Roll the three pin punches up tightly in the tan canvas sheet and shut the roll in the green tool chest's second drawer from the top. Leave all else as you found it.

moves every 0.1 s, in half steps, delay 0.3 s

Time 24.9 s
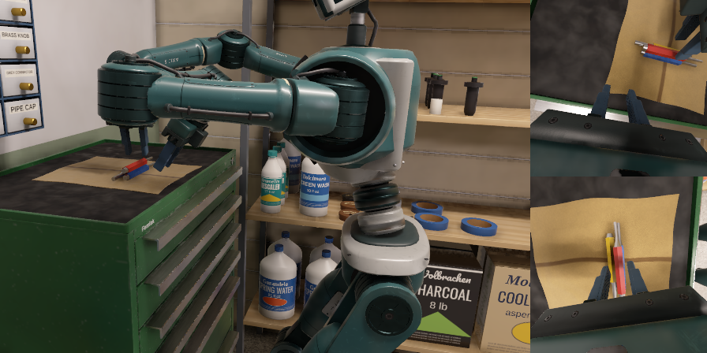C516 R428561522498596528600502500030e484498555 L448564487447584513522500598030e455517408

R532500552507440504500 L498504506498500496500
R537502540507440504500e550486568 L494512513496500489500
R543502527506438502500e552486562 L491518519496500483500
R549504511506440502500 L490518520495500482500
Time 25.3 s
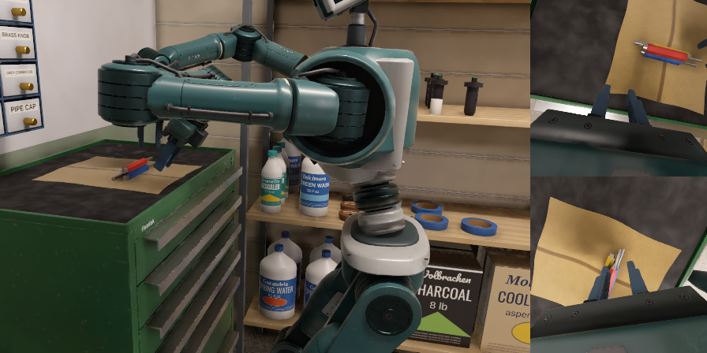C516 R434561534483594528590504544030e493495572 L448564487448584512522500598030e455517409

R554506502506440502500 L492514515496500486500
R555508498505440504500
R558514495506440505500 L500502503500500497500
R560524489507440504500
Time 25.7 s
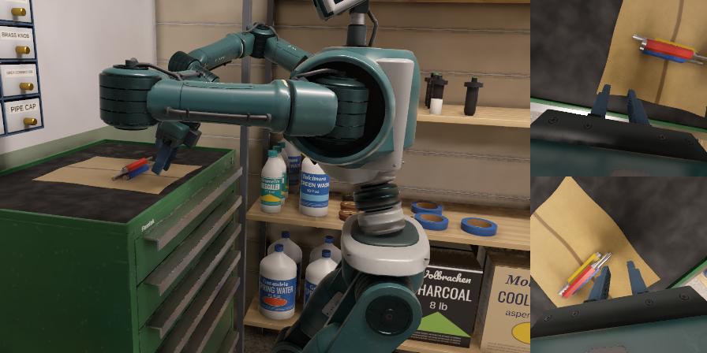C516 R444562537468592521562503579030e503493584 L446567491458590510522500598030e455519412

R549522490506452502500 L500500500
R524512494
R504504498
R498502499500500497500
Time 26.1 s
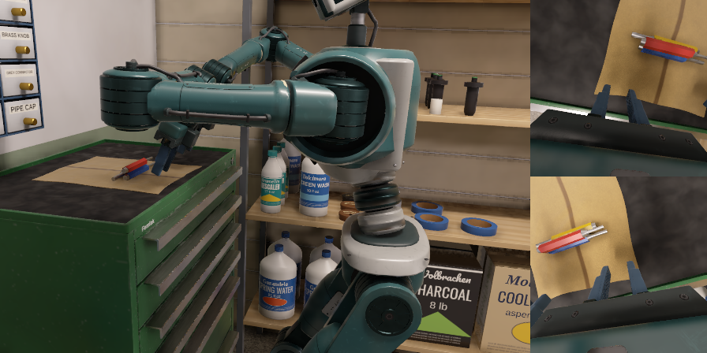C516 R456566536459590510524500597030e512496594 L446568491459591509522500598030e455519413

hold
hold
hold
R497522500 L490522499
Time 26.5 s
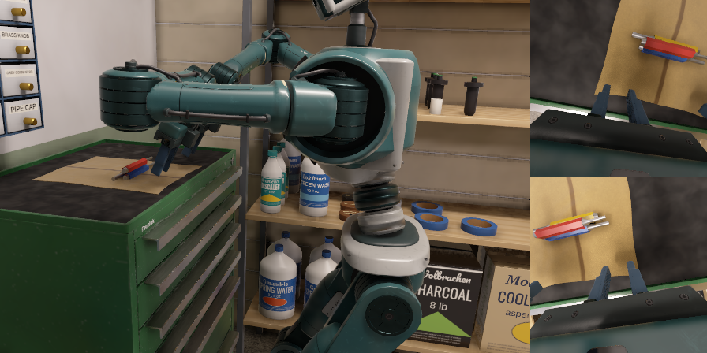C516 R456566535459591509522500598030e512496594 L446568491459591509522500598030e455519412

R497544497 L480542498
R497548497e484516497 L483548498
R498536499e488508495 L493536499
R500518500e494504498 L500520500
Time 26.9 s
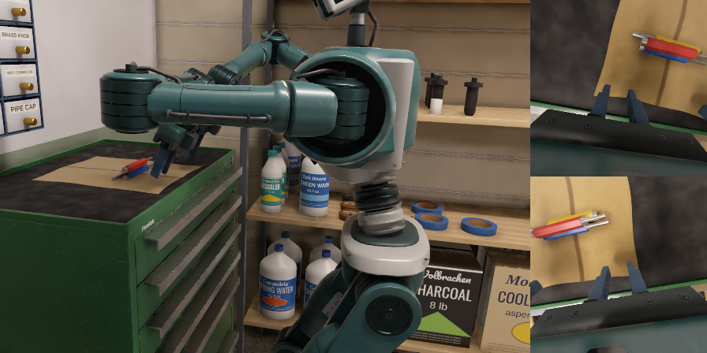C516 R456571535459591509522500598030e510499594 L444572491459591509522500598030e455522412

hold
R500502500
hold
R500502500500500500490 L500508500498502499490
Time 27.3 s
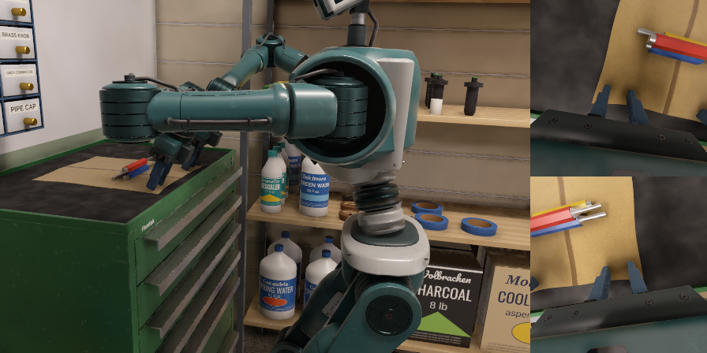C516 R456575535459591509522500597030e509500593 L443576491459590510522499598029e455524412

R497502500500500500490 L499506502498502499490
R493504499500500500490 L496504505498500499490
R490504499500500500490 L493504505498500499490
R490504499500500500490 L492504503500500500491
R492504501500500500495 L492504503500500500495
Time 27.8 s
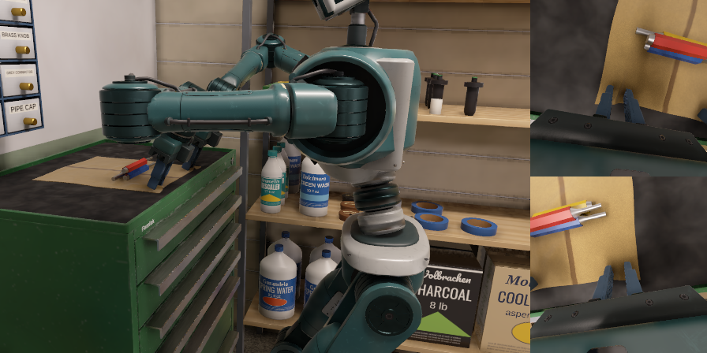C516 R455575535459591509522500597019e509500593 L443576491459591510523499597018e455524412

R492504501 L493504502497498500495
L496504502
R497504503501500498495
L498504499500500500500
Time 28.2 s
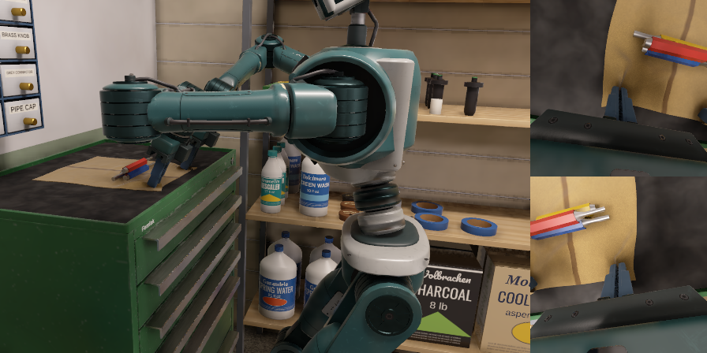C516 R453575534458590509522501598003e508500592 L442576492459591510523500597002e454524413

hold
hold
R511488499 L508488497498500499500e498486499
R524474497 L522476493
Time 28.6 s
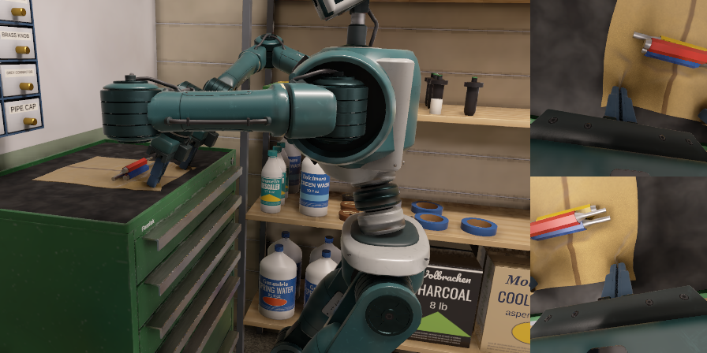C516 R453575534459591509522500598002e508500592 L441576492458590510522500597002e454524413

R539476492500502497500 L539476489498500496500
R552488490498502493500 L553488485498500493500
R559496488499500492500 L558496482498500493500
R560496486499500492500 L558498482498500493500
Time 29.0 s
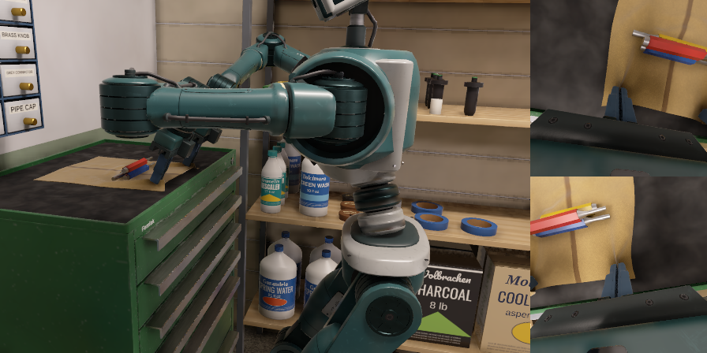C516 R458572533459591509522500598002e510498593 L446573492460591510523500597002e454521413

R560496486499500492500e507488501 L558498482497500492500
R552494490498500490500e510486504 L551494484497500492500
R517476499498500487500 L515476495496500489500
R478456507498500487500 L473458506495498485500
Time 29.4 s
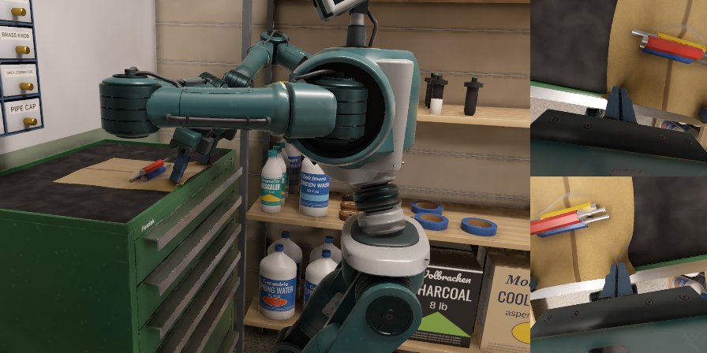C516 R470571530464593508522500598002e512497594 L458572489465593509523499597002e454522412

R454448513498502485500 L450450512493498481500
R447452515497502482500 L443454514493500481500
R443458516497500482500 L437462514493500478500
R437466517496500480500 L433472516493500475500
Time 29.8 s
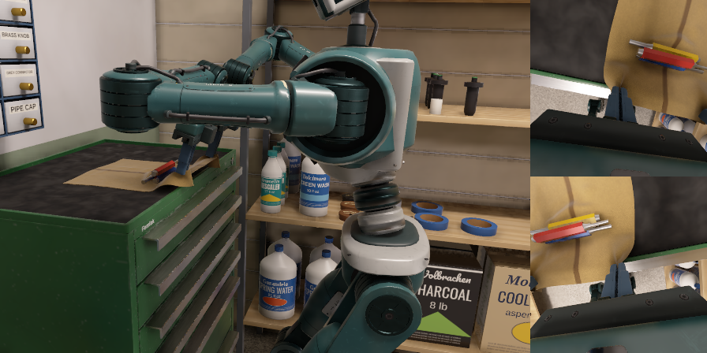C516 R468563531473596506522501597002e514494594 L456564489475597506522499597002e455519413

R433476518496500478500 L429484517493500472500
R432488520496500475500 L429496517491500471500
R432500520494500473500 L433512516489500467500
R433512518494500471500 L439528515489500464500
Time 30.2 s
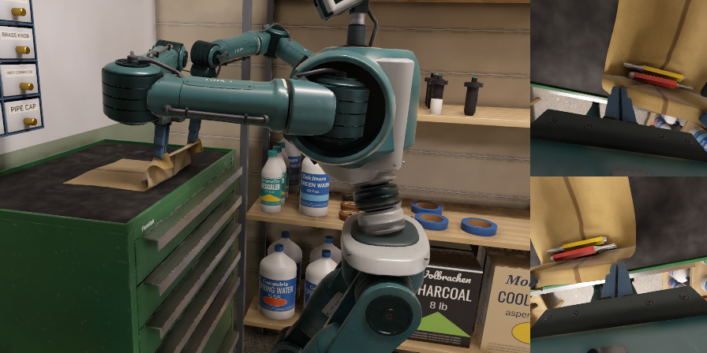C516 R456556534487599503523500597002e509493590 L443558492493600502522499597002e454517418

R440526517492500469500 L450544512489500461500
R447538515494500468500 L461552508491500462500
R457550513494500468500 L476538503493500475500
R465558509494500468500
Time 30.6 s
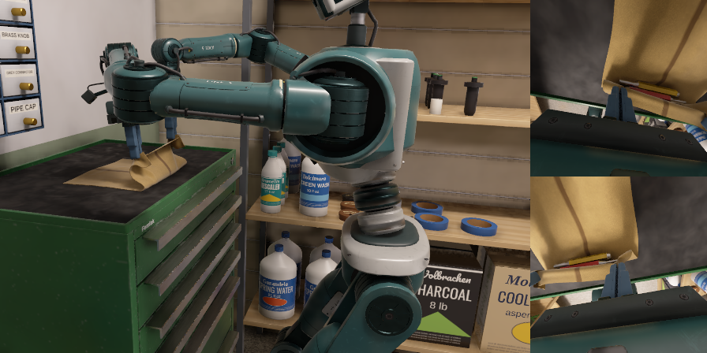C516 R442558537509600497522501597002e498499582 L430563495519598496522500597002e455520432

R479544506496500478500
hold
hold
hold
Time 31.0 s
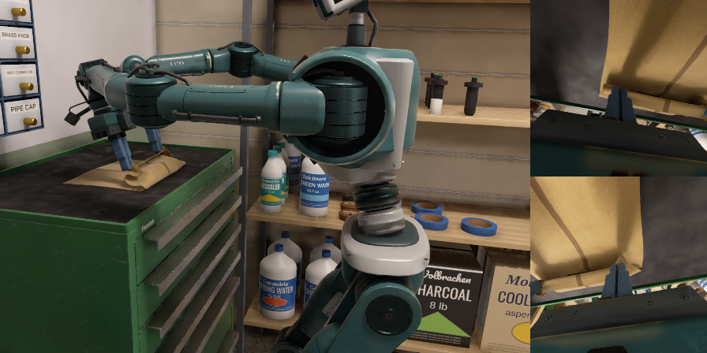C516 R435567538530595493523500597002e487509570 L428568496531595493522500597002e456522440

hold
hold
hold
hold
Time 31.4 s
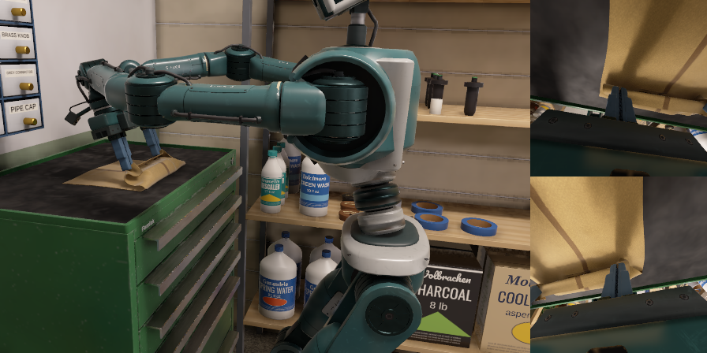C516 R435568538530595493522500597002e487509570 L428568496530595493522500597002e456522440

R500502503500500500528 L500500500500500500528
hold
R499500502
hold
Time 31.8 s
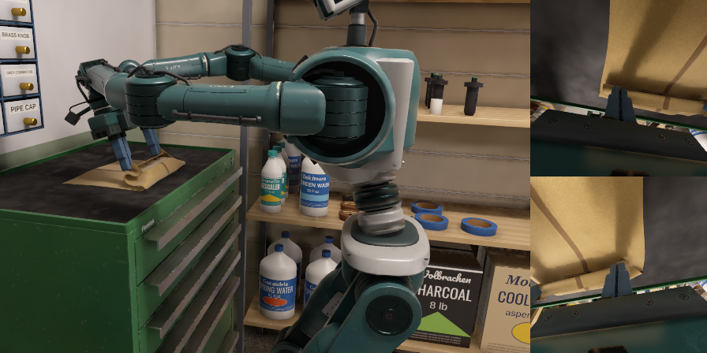C516 R435568539530595493523500597005e487509570 L428568496530595493522500597006e456522440

hold
hold
R493496502502500504500e503486497 L493496502502500504500
R479486506504500517500e505480504 L479486506504500517500
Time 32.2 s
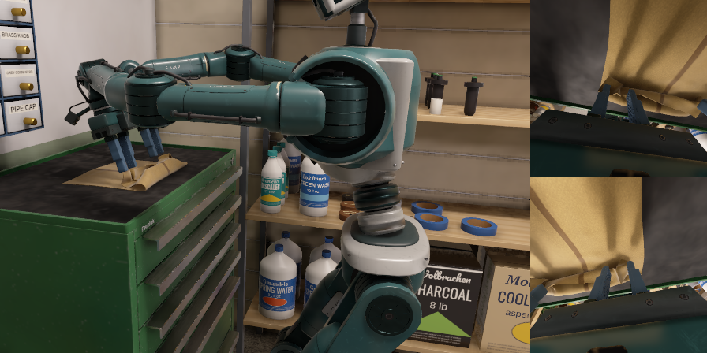C516 R435568539530595493523500597030e487509570 L428568496530595493522500597030e456522440

R462478509508500531500e515472513 L461478508508500531500
R447478515510500543500 L446478513511500545500e495470469
R436486518513500552500 L433488516513500552500
R431500521514500557500 L423502518515500556500
